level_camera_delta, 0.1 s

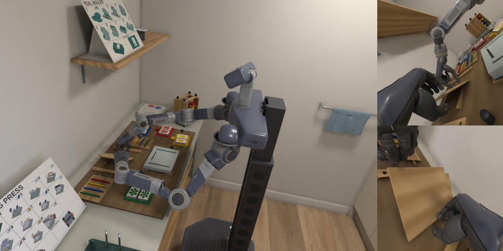R -312 991 1383, -1 100 0, -95 -1 -32, 9, tips 15 29 124, 15 63 125, 6 43 75, -10 40 66, -21 39 60. L -280 934 1221, -27 75 60, 3 63 -77, 33, tips 15 -23 124, 21 -70 126, 4 -71 125, -13 -71 121, -27 -73 109. Base. Camera 1024, 5 48 88, 100 -9 0

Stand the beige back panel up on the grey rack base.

R501503499500500499502t500500500i500504501m500500500r500500500l500500500 L500500503500501500501t500500500i500501500m500500500r500500500l500500500 B500500500
